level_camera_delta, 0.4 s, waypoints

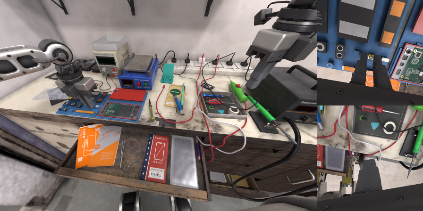R 257 161 247, 0 100 0, 95 0 31, 0. L -294 315 323, 0 100 0, 99 0 -13, 12. Base. Head -8 45. Camera 432, 0 71 71, 100 0 0

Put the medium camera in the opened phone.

R500500500500500500501 L500501500500500500495 B500500500
